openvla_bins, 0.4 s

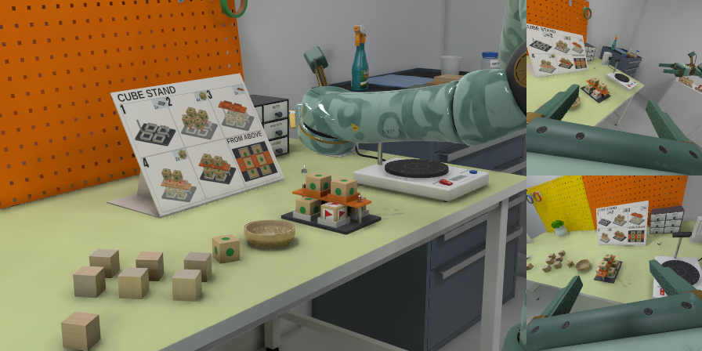R 479 -198 1595, -90 23 38, 32 -26 91, 110. L 119 -94 1207, 16 -11 98, 98 -8 -17, 110. Base. Camera 523, -2 -97 -25

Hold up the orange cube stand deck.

128 128 128 128 128 128 255 128 128 128 128 128 128 255 160 105 115
